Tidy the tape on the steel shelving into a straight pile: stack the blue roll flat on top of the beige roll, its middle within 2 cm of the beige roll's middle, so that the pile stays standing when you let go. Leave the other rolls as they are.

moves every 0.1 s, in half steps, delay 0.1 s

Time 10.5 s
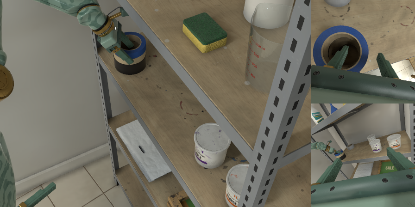C549 R455711360565507575573518435110e388743265 L478751524557582503506500400071e383674514

L451452497
L426446494
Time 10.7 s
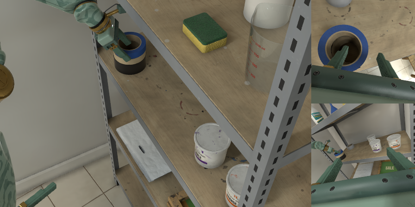C549 R455711361565507575573518435110e388743265 L471745524557582504506500400071e377672512

L406458495
L398476494500502500500e398502462
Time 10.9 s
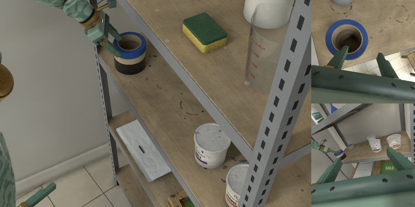C549 R455711360565507575574518435110e388743265 L461741523557582504506500400071e367669508

L418490493500504500500e401554481
L447494495e412618506
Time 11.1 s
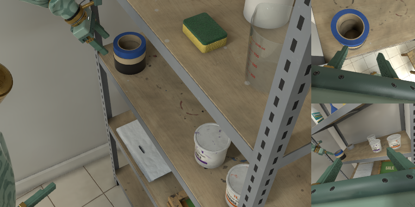C549 R455711360565507575574518435110e388743265 L453740522557582503505500400071e357673505

L464496501502502502500e434670517
L475496506502498502500e461672513
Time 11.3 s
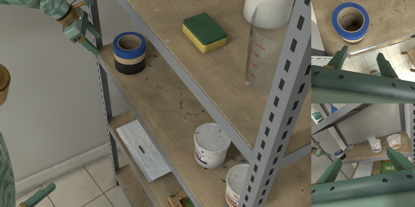C549 R455711361565507575574518435110e387743265 L449740523557582503505500400071e349690507

L486498502e489610508
Le501540504
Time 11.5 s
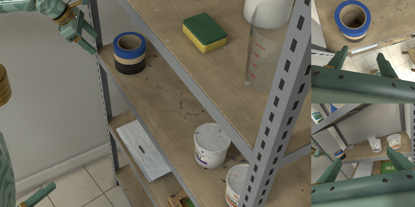C549 R455711361565507575573518435110e388743265 L448740523557582503506500400071e347703507

L500500500
L500500500500500500500
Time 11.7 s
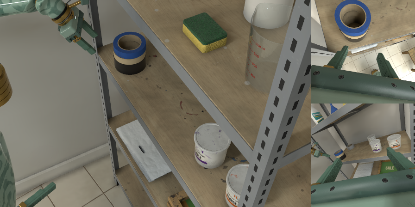C549 R455711360565507575573518435110e388743265 L448740523557582503505500400071e347704508

hold
hold
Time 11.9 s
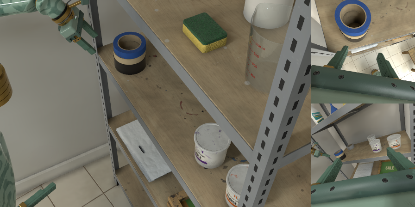C549 R455711360565507575573518435110e388743265 L448740522557582503505500400071e347704507

hold
hold
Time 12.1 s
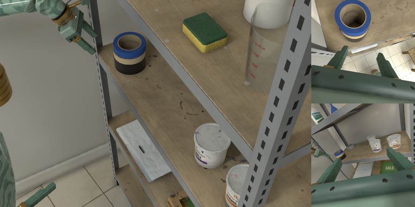C549 R455711360565507575573518435110e388743265 L448740522557582503505500400071e347704507

hold
hold
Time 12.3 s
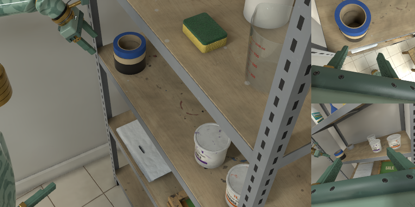C549 R455711360565507575573518435110e388743265 L448740522557582503505500400071e347704507

hold
hold
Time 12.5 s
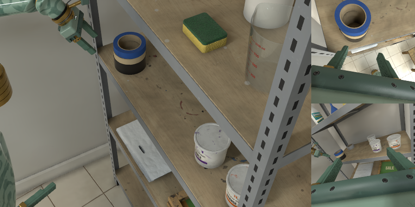C549 R455711360565507575573518435110e388743265 L448740522557582503505500400071e347704507

done
